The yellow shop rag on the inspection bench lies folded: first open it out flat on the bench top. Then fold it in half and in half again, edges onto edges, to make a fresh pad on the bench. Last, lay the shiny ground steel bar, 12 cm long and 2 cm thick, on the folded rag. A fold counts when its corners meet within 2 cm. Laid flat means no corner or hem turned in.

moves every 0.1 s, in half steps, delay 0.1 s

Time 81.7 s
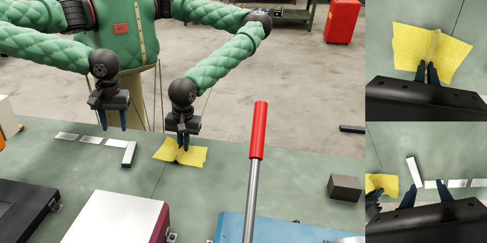C533 R445634448500600500400500505050e324545468 L499659452500600500404500527007e572581554

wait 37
L501498504
L499480504
L497458503500498500500
L497444503
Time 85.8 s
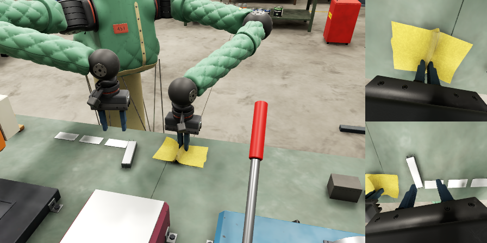C533 R445634448500600500400500505050e324546468 L499658453500600500404500528007e573580554

L495444505502500501500
L491446505503500512500
L488444503504500522500
L489448505505500526500
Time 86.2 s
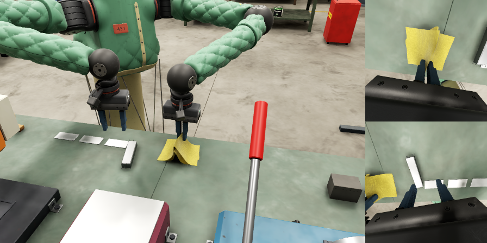C533 R445634448500600500400500505050e324545468 L498646453497600501404497527007e573576555

L487444506506500528500
L484444509508500527500
L483448507508500527500
L489468505502500516500
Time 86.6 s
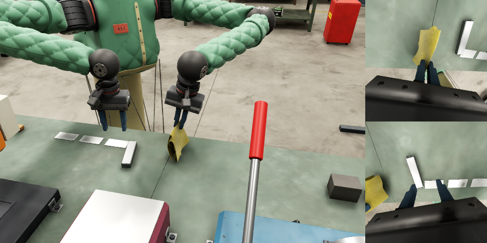C533 R445634448500600500400500505050e324545468 L494633454475597507407474526007e576578558

hold
L501496502501500502500
hold
hold
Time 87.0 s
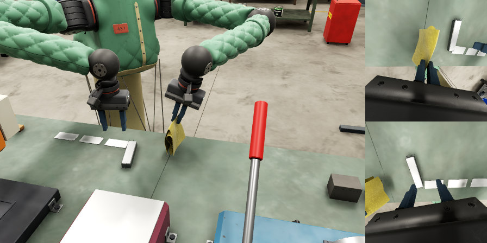C533 R445634448500600500400500505050e324546468 L494631454470595508408469525007e576579558

hold
hold
hold
hold
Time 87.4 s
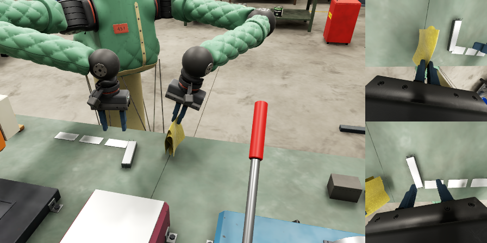C533 R445634448500600500400500505050e324545468 L494631454470595508409469525007e576579558

hold
hold
hold
hold
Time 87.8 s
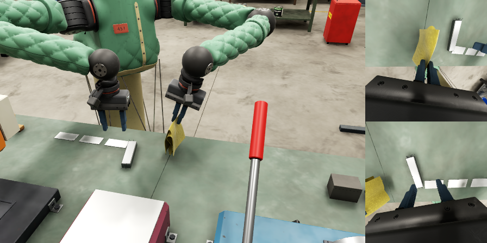C533 R445634448500600500400500505050e324545468 L494631454470595508409469525007e576579558

hold
hold
hold
hold
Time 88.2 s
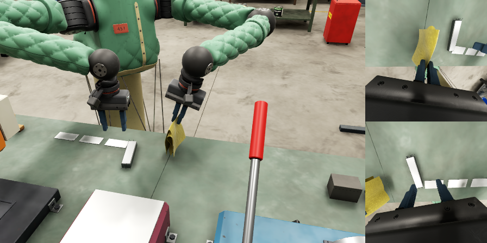C533 R445634448500600500400500505050e324545468 L494631454470595508409469525007e576579558

hold
hold
hold
hold
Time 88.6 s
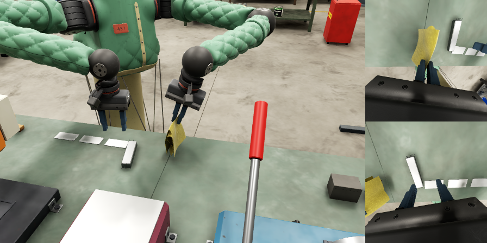C533 R445634448500600500400500505050e324545468 L494631454470595508409469525007e576579558

hold
L511508501502500514500
L523520500506500528500
L531528498507498533500
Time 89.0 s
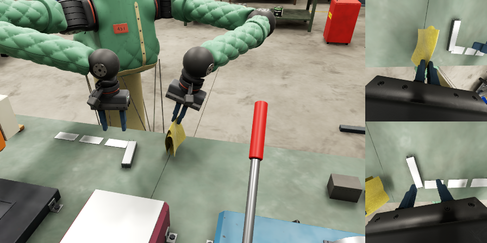C533 R445634448500600500400501505050e324545468 L494632454466594509410465525007e577581559

L528526496505500534500
L529526498505500532500
L534528497507500531500
L540532495506500528500
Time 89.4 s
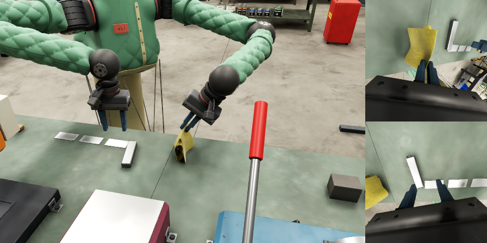C533 R445634448500600500400500505050e324546468 L501638452444582513421443523007e580595563

L546536493505500524500
L552536492503500520500
L550534492505500517500
L546532493504500513500
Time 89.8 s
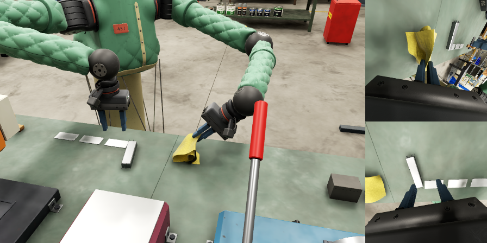C533 R445634448500600500400500505050e324546468 L512647450429568517434427520007e578607565

L545530492500500508500
L546530493500500506500
L542524495502500506500
L526514497501500504500
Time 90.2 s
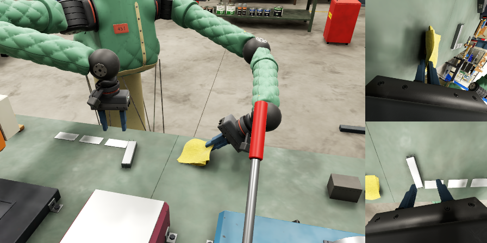C533 R445634448500600500400500505050e323546468 L521654448425563518439423519007e577611564

hold
hold
hold
hold
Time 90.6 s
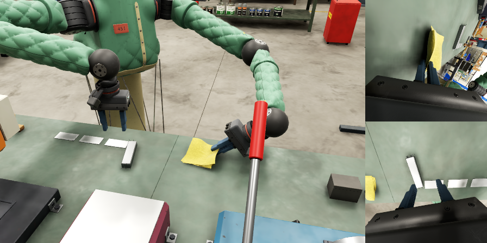C533 R445634448500600500400500505050e323546468 L524656447424562518441421518007e576612564

L503494503500500500518
L505490503
L504486501
L508484500
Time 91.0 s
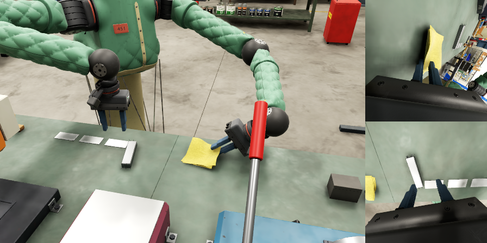C533 R445634448500600500400500505050e323546468 L524655447424562518441421518023e576612564

L528480496
L550476492
L556472491
L553468489499500498500
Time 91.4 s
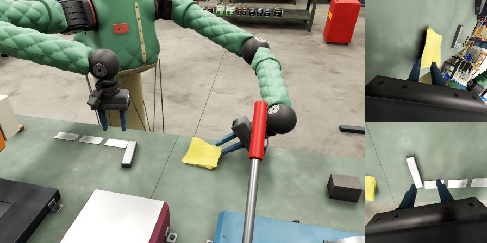C533 R445634448500600500400500505050e323546468 L532651445424562518441421518025e576608562

L548466487496500487500
L542466486493500475500
L536460486493500469500
L533458485492500465500e486436471
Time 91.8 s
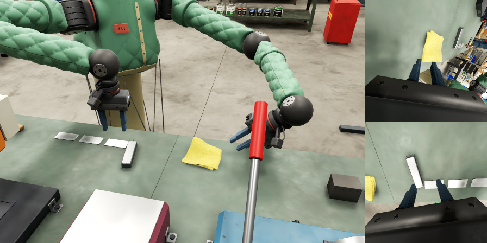C533 R445634448500600500400500505050e323546468 L541645441430569517434428520025e576601560

L533458483492500465500
L534456482492500465500
L533456483492500465500
L533456483492500465500
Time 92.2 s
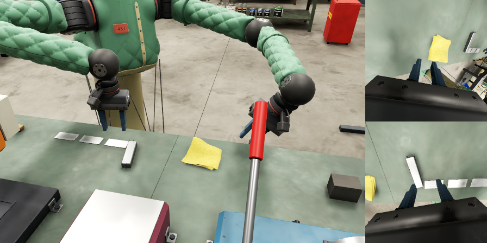C533 R445634448500600500400500505050e323546468 L549635436453587512416451524025e576584558

L533454483492500465500
L531456485493500467500
L519472493495500481500
hold
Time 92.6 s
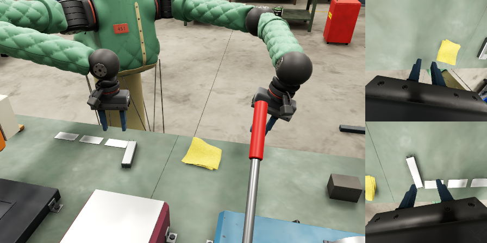C533 R445634448500600500400500505050e323546468 L556627432475597506407474526025e575574557

L503500503499500498500
L501500504
R505502503500500500515
R518524497
